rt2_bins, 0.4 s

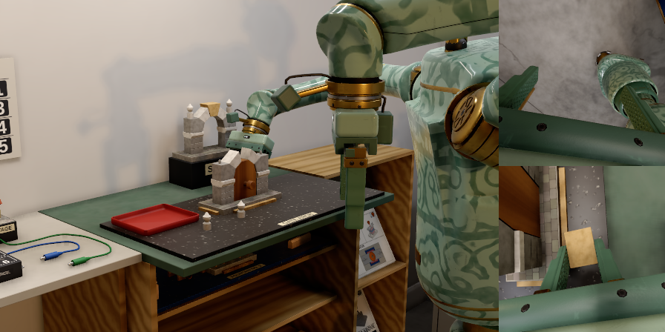R 541 -392 41, 29 46 -84, 85 -52 1, 33. L 320 440 229, 0 0 -100, 0 -100 0, 110. Base. Camera 378 1256 468, 8 -97 -23, -100 -8 0

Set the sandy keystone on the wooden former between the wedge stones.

0 127 128 156 128 128 128 196 128 128 128 128 128 128 0 128 128 128
